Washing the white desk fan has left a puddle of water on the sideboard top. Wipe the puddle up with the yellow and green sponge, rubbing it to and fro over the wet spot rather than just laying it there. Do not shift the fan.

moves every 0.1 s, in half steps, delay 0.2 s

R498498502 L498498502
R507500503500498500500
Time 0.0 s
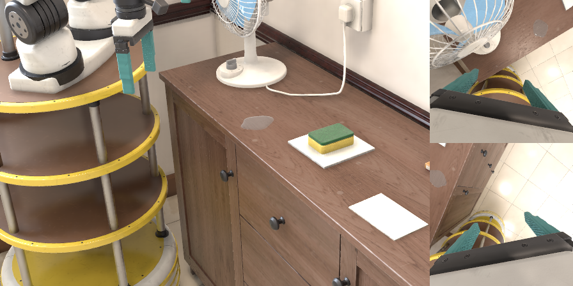C529 R447663617500600500470500405110e386551663 L475648720500600500470500405110e412548773

R523504504500496498500 L498500502
R548510506499490496500
R575514510499484496500
R591516512501480496500
R597518513501480494500
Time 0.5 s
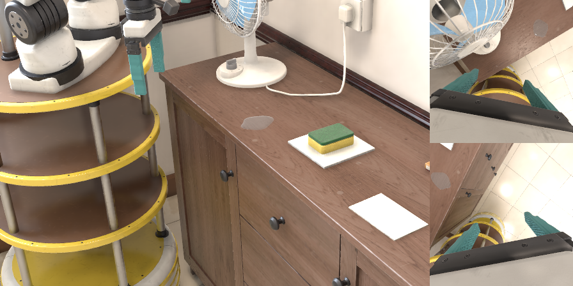C529 R457665618502600500477501403110e392553660 L475648720500600500470500405110e413548773

R599518512501480492500
R600518514499478492500
R600520514499478492500
R599520512501478492500
R599522512501478492500
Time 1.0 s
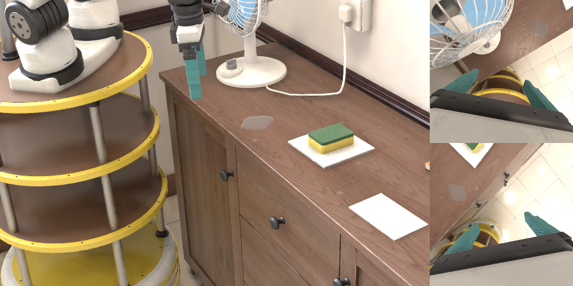C529 R488671621507600502499502400110e409561652 L475648720500600500470500405110e412548773

R599524512501480492500
R597526513499478492500
R595528513499478492500
R595532513501478492500
R595536513501478492500
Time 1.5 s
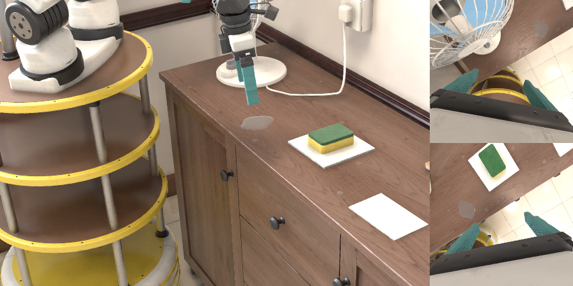C529 R513678624512599504518502402110e427574647 L475648720500600500470500405110e412548773

R593540513499480492500
R589544512499480492500
R587548512501480492500
R583548511501480494500
R564542508499484494500
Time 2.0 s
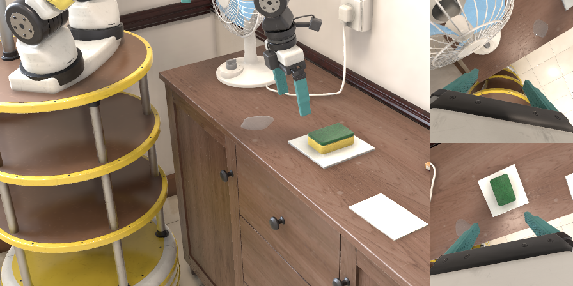C529 R538689627516598508537501407110e446595645 L475648720500600500470500405110e412548773

R541530505499490494500
R521514503
R508502501500498498500
R500498500
hold
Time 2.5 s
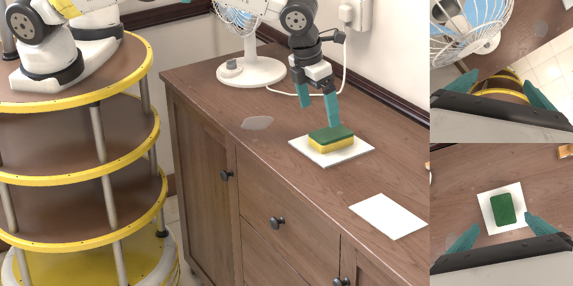C529 R549697628518598510546500411110e454609645 L475648720500600500470500405110e412548773

hold
hold
hold
R496496503
hold
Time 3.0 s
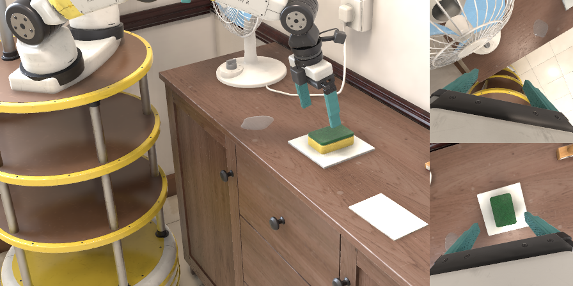C529 R549697628519598510546500411110e454609645 L475648720500600500470500405110e412548773

hold
R496498501
hold
R498500500500500500497
R504510501
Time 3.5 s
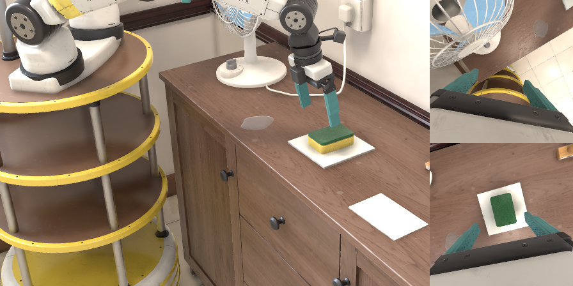C529 R549696628519598510546500411110e454608645 L475648720500600500470500405110e412548773

R511520502
R518536501500500500488
R524552500500500500482
R521556503
R515550504498500498496
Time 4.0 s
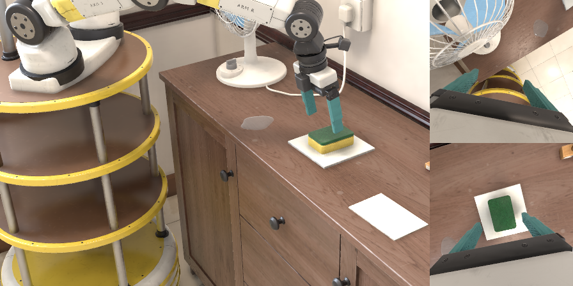C529 R553704628518598510546501411090e458618646 L475648720500600500470500405110e412548773

R509538505
R503524506
R498512502
R498502500
hold
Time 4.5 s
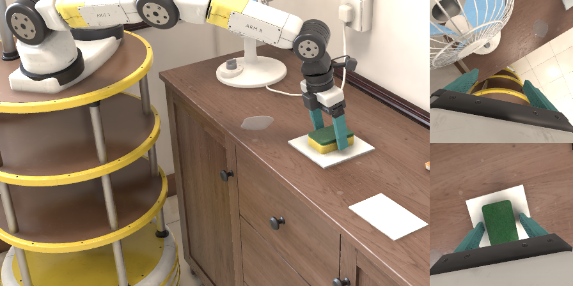C529 R556714629518598509546500411086e461626648 L475648720500600500470500405110e412548773

R498496502500500500460
hold
hold
hold
hold
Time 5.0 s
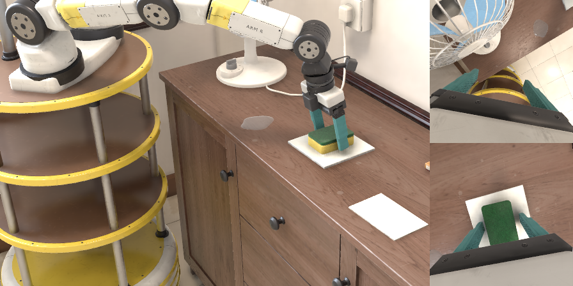C529 R556714629518598509546500411086e461626648 L475648720500600500470500405110e412548773

hold
hold
hold
hold
hold
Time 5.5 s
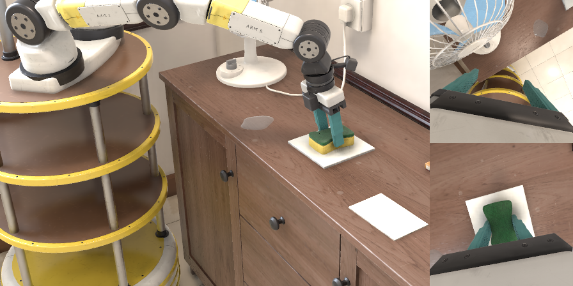C529 R556714629518598509546500411049e461626648 L475648720500600500470500405110e412548773

R492486503
R487470508
R470452517
R448446531
R427458540
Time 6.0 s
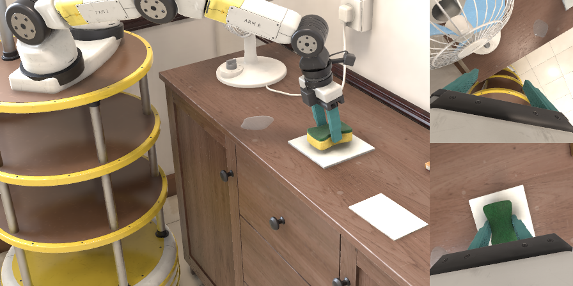C529 R553708630518598509546500411048e458617647 L475648720500600500470500405110e412548773

R415478548
R411492553
R411498553
R411502551
R413508551
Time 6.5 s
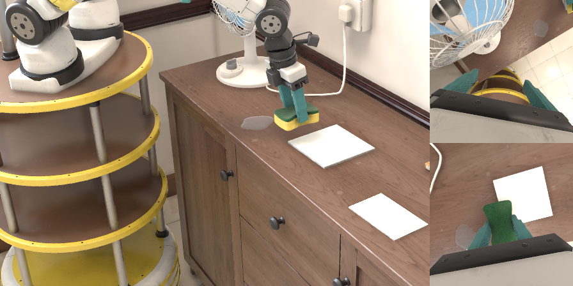C529 R531703643519598509546499411048e444590648 L475648720500600500470500405110e412548773

R422522545
R437536537
R461538524
R482530511
R490516504
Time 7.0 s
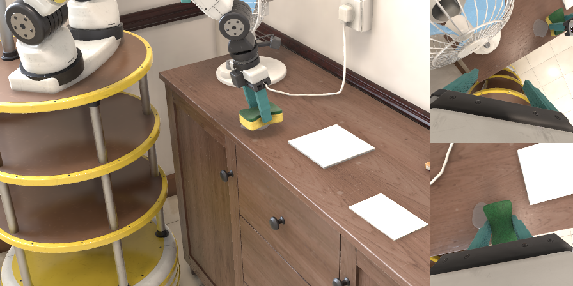C529 R514710654519598509546499411048e438581651 L475648720500600500470500405110e412548773

hold
hold
R500498502
hold
hold
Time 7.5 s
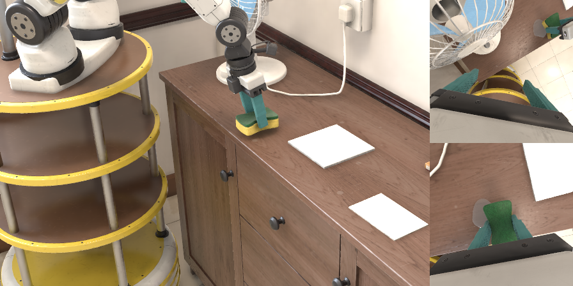C529 R513712654518598509546500411048e438582650 L475648720500600500470500405110e412548773

hold
R500500500
hold
hold
hold
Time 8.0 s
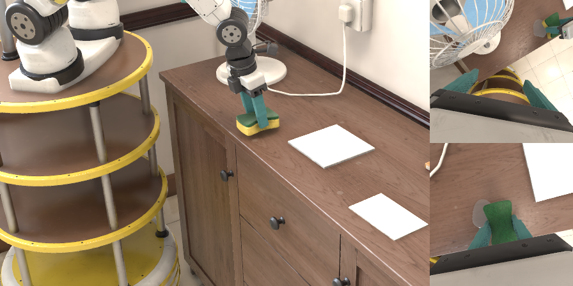C529 R513712654518598509546500411048e439582650 L475648720500600500470500405110e412548773

R498510502
R498522502
R498522500
R496516503
R489510518
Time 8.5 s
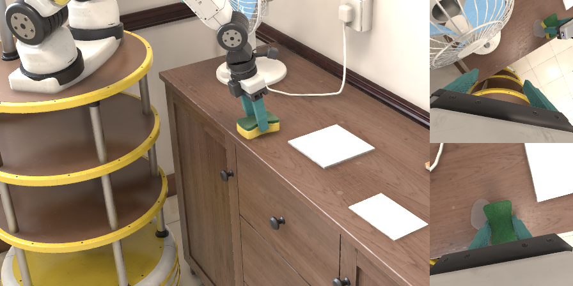C529 R513716654518598509546500411049e440584650 L475648720500600500470500405110e412548773

R478506538
R465504560
R458504576
R463504569
R473504549
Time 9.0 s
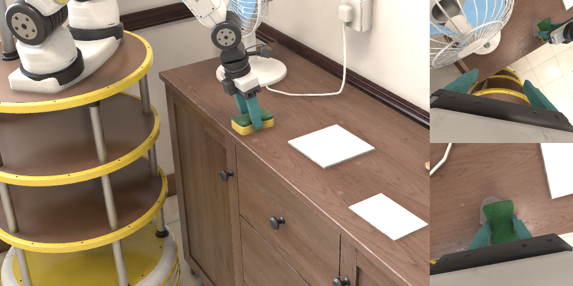C529 R507716665519598509546499411049e440580657 L475648720500600500470500405110e412548773

R494504513
R515504481
R533502452
R544502432
R538504437
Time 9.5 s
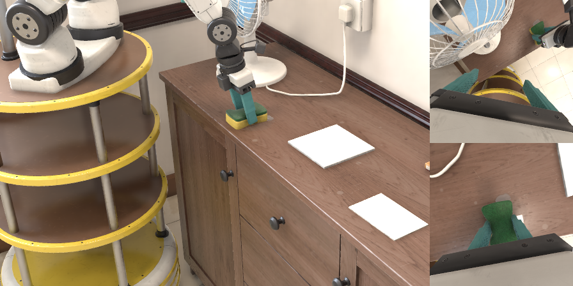C529 R509716666518598509546500411049e441581657 L475648720500600500470500405110e412548773

R528502457
R511502494
R495502529
R477502560
R468502578
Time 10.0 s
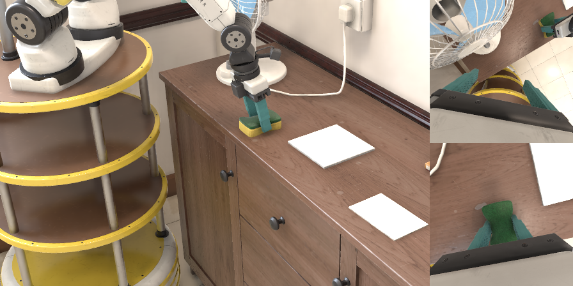C529 R514717661519598509546500411049e442584653 L475648720500600500470500405110e412548773

R469502574
R480504554
R501502516
R517502481
R534502450502500500500
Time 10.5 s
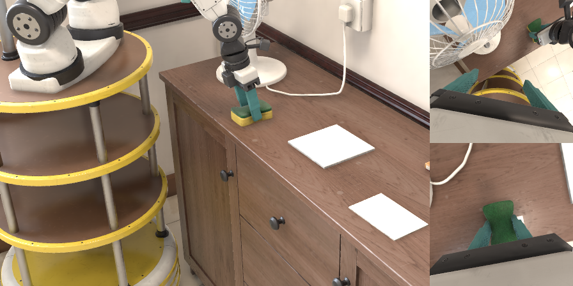C529 R510717673519598509546499411049e443580662 L475648720500600500470500405110e412548773

R544502432
R538504437
R529502457
R511502494
R493502530
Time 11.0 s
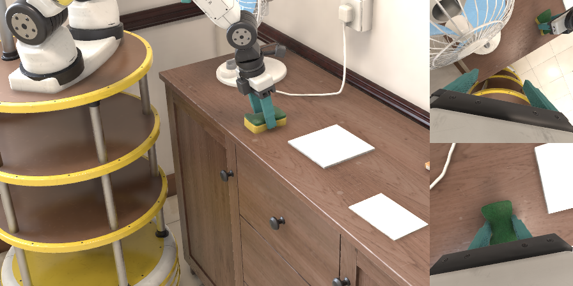C529 R520717659519598510546500411049e445587653 L475648720500600500470500405110e412548773

R478502562
R468502580
R471502574
R480504552
R496502513
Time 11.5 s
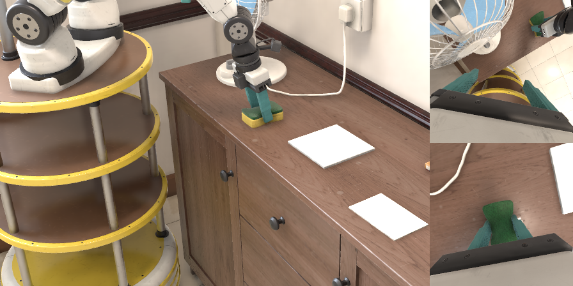C529 R515717673519598509546499411049e445583662 L475648720500600500470500405110e412548773

R511502478
R526502447
R535502426
R532504432
R522502450
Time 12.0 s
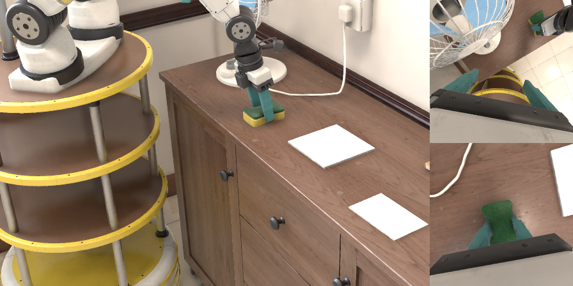C529 R521717664519598510546500411049e446586657 L475648720500600500470500405110e412548773

R510502472
hold
hold
hold
R501488496
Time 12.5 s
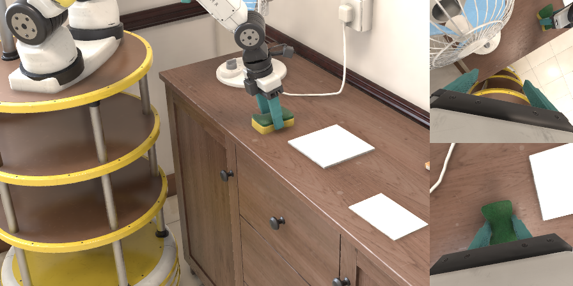C529 R523717660519598510546500411049e446589653 L475648720500600500470500405110e412548773

R507468491
R519446481
R535434468
R555446449
R567470437
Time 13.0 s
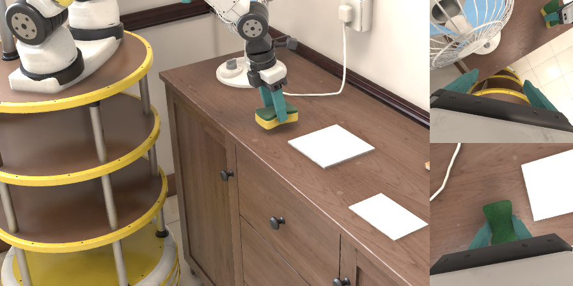C529 R528707655519598510546500411048e444587652 L475648720500600500470500405110e412548773

R574490431
R574498431
R570508434
R563518439
R547530454
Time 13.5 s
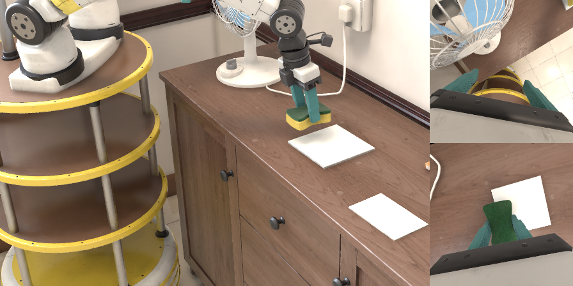C529 R547704637518598510546501411048e454606647 L475648720500600500470500405110e412548773

R532538471
R520538485
R511532492
R503516495
R498504500
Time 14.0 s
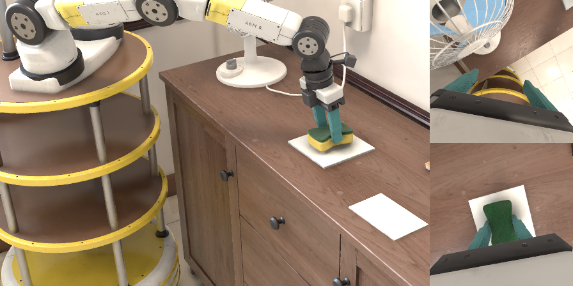C529 R556713629518598510546501411048e461626648 L475648720500600500470500405110e412548774

hold
hold
R498500500500500500540
R498500500500500500540
R496500503500500500540
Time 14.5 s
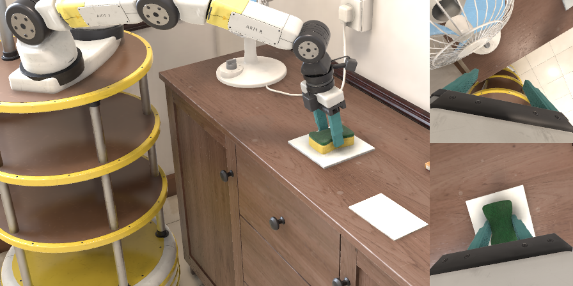C529 R556714629519598510546500411049e461626648 L475648720500600500470500405110e412548773

R496498503500500500540
R498498500500500500540
R498500500500500500540
R496500503500500500531
R496498503
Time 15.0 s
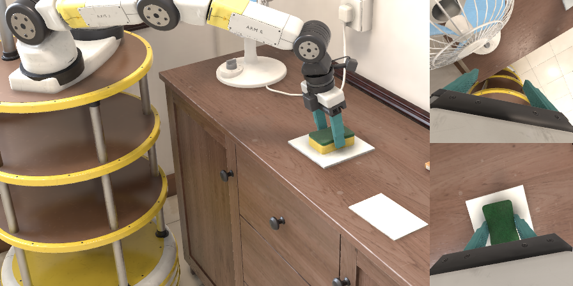C529 R556714629518598510546500411080e461627648 L475648720500600500470500405110e412548773

R498494500
R498484500
R496470503
R494446503
R492424503
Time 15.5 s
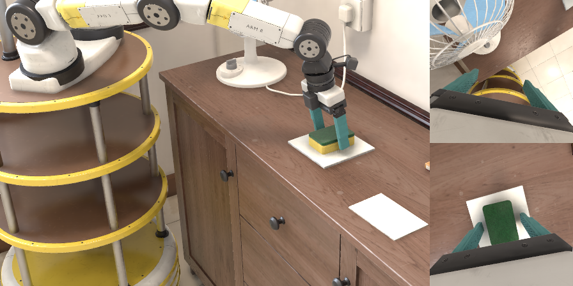C529 R556711629518598510546501411090e461625648 L475648720500600500470500405110e412548773

R483414507
R473412510
R465418512
R460428515500500500500
R467448511
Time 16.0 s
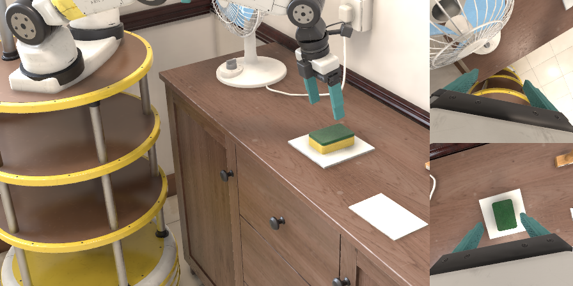C529 R550688631519598510546500411090e455607648 L475648720500600500470500405110e412548773

R479466507
R488484504
hold
hold
hold
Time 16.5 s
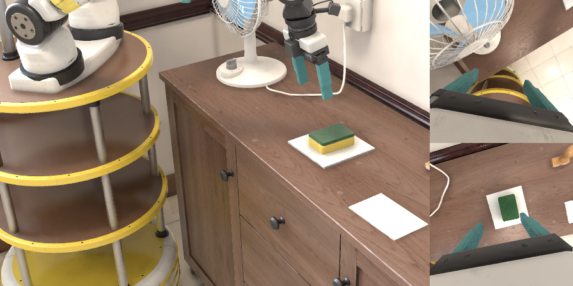C529 R546681632519598510546500411090e450598648 L475648720500600500470500405110e412548773

R498498502
hold
hold
hold
hold
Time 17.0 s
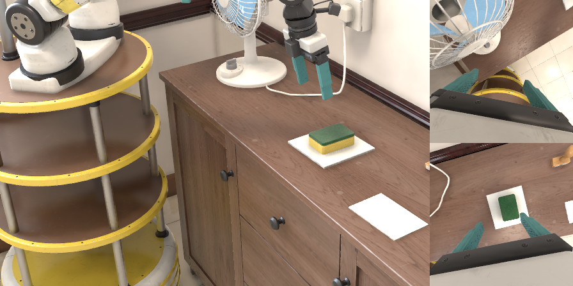C529 R546681632519598510546500411090e450598648 L475648720500600500470500405110e412548773

hold
hold
hold
hold
hold
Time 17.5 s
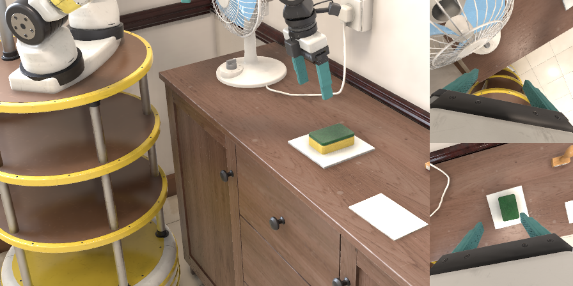C529 R546681632519598510546500411090e450598648 L475648720500600500470500405110e412548773

hold
hold
hold
